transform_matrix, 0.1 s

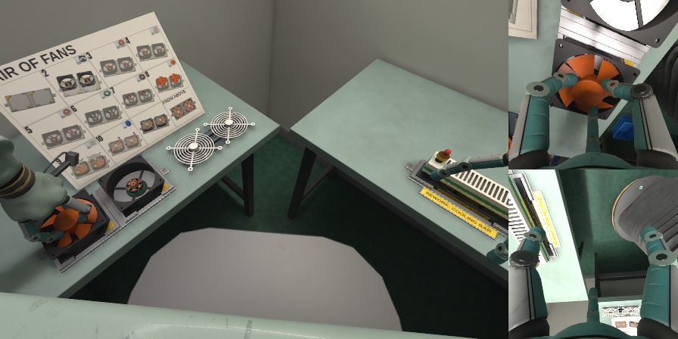R 297 -355 195, 0 0 -100, -24 97 0, 142, tips 0 -82 147, 71 41 147, -71 41 147. L 274 425 54, 2 3 -100, 18 -98 -2, 44, tips 0 21 146, 30 -17 146, -29 -18 146. Base. Camera 95 6 544, 57 5 -82, 8 -100 0
right matrix: -0.972 -0.236 0.003 0.297 -0.236 0.972 -0.001 -0.355 -0.002 -0.001 -1.000 0.195; gripper: 0.142; thumb: 0.000 -0.082 0.147; index: 0.071 0.041 0.147; middle: -0.071 0.041 0.147
left matrix: 0.984 0.178 0.015 0.274 0.177 -0.984 0.026 0.425 0.020 -0.023 -1.000 0.054; gripper: 0.044; thumb: 0.000 0.021 0.146; index: 0.030 -0.017 0.146; middle: -0.029 -0.018 0.146
base: 0.000 0.000 0.000

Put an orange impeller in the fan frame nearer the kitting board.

right matrix: -0.972 -0.236 0.003 0.297 -0.236 0.972 -0.001 -0.355 -0.002 -0.002 -1.000 0.195
left matrix: 0.984 0.178 0.015 0.274 0.178 -0.984 0.026 0.425 0.020 -0.023 -1.000 0.044; gripper: 0.029; thumb: 0.000 0.012 0.142; index: 0.012 -0.010 0.140; middle: -0.011 -0.011 0.140
